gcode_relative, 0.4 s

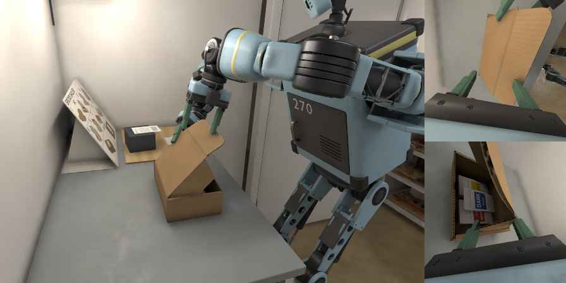R 499 -167 925, 58 59 -56, 72 -5 70, 65. L 493 -31 1040, 26 -2 -97, -96 8 -26, 78. Base. Camera 770 657 1301, -39 -84 -38, -91 40 5

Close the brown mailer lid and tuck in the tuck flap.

T1 G91 G1 X-0.1 Y0.3 Z0.3 A0.0 B0.0 C0.0 S54.8
T2 G91 G1 X-6.4 Y0.2 Z-45.7 A-0.2 B-0.1 C-0.2 S63.0
